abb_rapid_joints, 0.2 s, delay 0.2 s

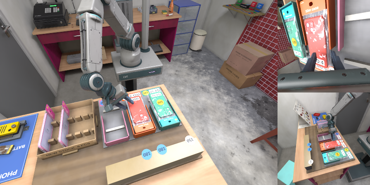R joints 43 33 18 107 23 60 -42, 487 -113 75, -2 56 -83, 2 -83 -56, 40. Torso joints 516. Base. Camera 899 -163 595, -67 18 -73, 26 96 -1
MoveAbsJ [43.2,33.4,18.5,106.8,22.9,60.5,-42.4], vmax, fine, tool0;
g_MoveTo 40.0;
Set_torso [516.1];
Set_base [0.0,0.0,0.0];

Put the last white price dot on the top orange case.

MoveAbsJ [43.5,32.4,18.4,105.9,22.7,62.3,-41.9], vmax, fine, tool0;
